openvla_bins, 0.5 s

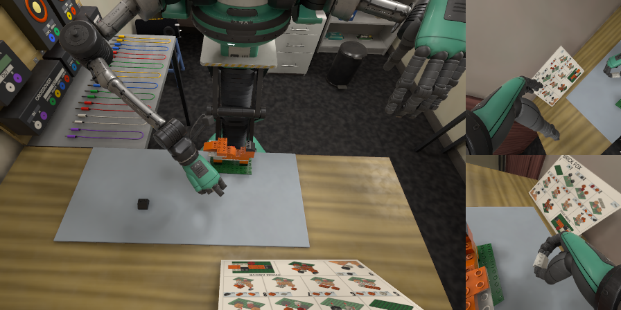R -55 89 684, 13 42 90, 63 66 -40, 26, tips 15 25 124, 24 66 125, 7 66 125, -10 40 60, -21 40 54. L 280 -124 384, -3 52 85, 28 -81 51, 96, tips 15 12 123, 21 -106 124, 4 -106 125, -13 -107 122, -28 -104 102. Base. Camera 739, 3 -53 -85

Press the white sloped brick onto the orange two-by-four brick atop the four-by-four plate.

135 68 131 130 91 70 30 128 128 128 128 128 128 128 128 128 127 129 127 127 129 126 128 128 128 128 128 128 255 128 128 128 128 128 128 128 128 128 128 128 128 128 128 128 128 128 128
